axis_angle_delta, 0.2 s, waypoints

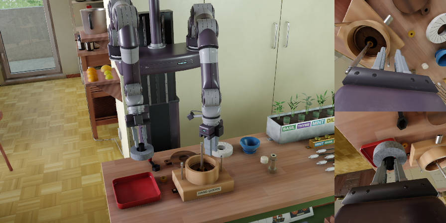R 420 -193 158, 41 0 -91, 1 100 0, 24. L 518 69 132, -1 1 -100, -55 83 1, 28. Base. Camera 1555 -349 807, -89 21 -41, 25 97 -5

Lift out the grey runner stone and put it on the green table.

right position: -2.7 -4.2 -2.6; rotation: 0.01 0.01 -1.00 7.5; gripper: 0.0
left position: 0.0 -0.3 -0.6; rotation: -0.45 -0.06 0.89 1.1
base: 0.0 0.0 0.0
